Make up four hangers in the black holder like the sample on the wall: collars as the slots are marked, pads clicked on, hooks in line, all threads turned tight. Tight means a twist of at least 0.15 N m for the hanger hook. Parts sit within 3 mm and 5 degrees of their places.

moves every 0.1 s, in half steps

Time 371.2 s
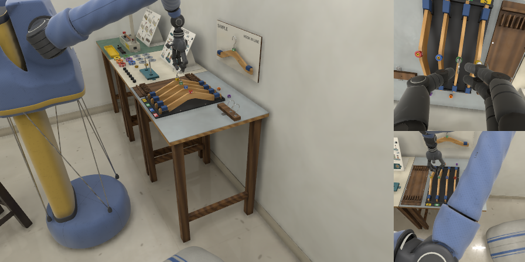C533 R477654675500600500442500581020t500478676i515521678m485520678e473526575

R492498507500402500500e489474516
R491496505500400500500e488476515
R491496503498400501500e489478512
R492496501501400502500e487476513
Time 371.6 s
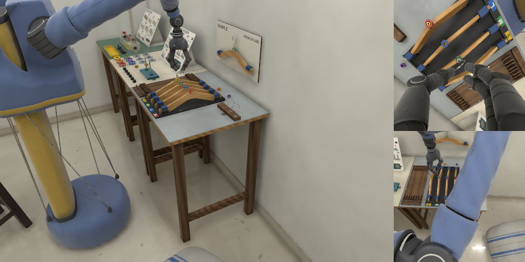C533 R475654676500600500402500520020t500478676i515521678m485520678e470520578

R491498499501402502500
R491496499500400500500
R489498499500402500500
R489508499500416500500e508514497
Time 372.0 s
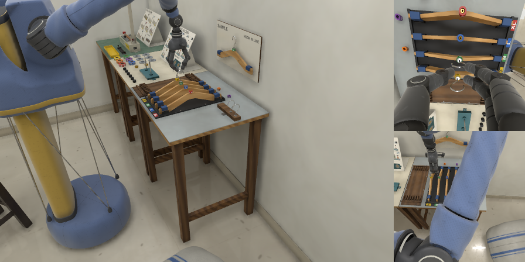C533 R474654676500600500414500449020t500478676i515521678m485520678e467515580

R491518499500434500500e514528497
R497530499500462500500
R498534501500498500500
R499522503500546500500
